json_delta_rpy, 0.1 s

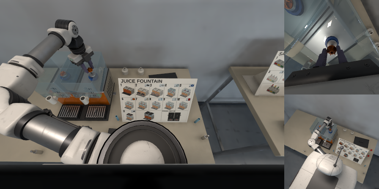R 711 306 252, -1 0 -100, 86 -51 -1, 31. Base. Head 0 58. Camera 239 0 726, 53 0 -85, 0 -100 0

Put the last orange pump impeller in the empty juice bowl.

{"arm": {"position": {"x": -0.1, "y": -0.9, "z": -5.2}, "grip": 0.00}}
